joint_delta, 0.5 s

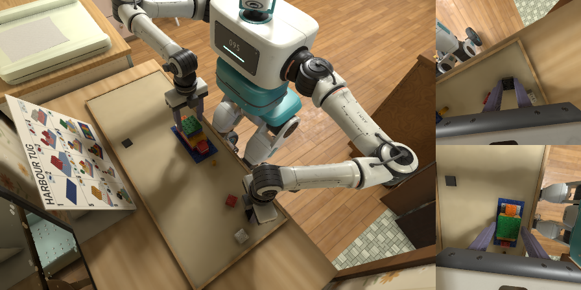R joints 105 12 -94 107 -77 85 8, 350 13 104, 0 0 -100, -100 8 0, 72. L joints 83 79 -85 114 -92 89 12, 385 382 33, 0 0 -100, 39 92 -1, 31. Torso joints 264. Base. Camera 638 489 816, -36 -40 -84, -77 64 2

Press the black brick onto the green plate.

R507501508498510508498466 L500500500500500500500469 B500500500
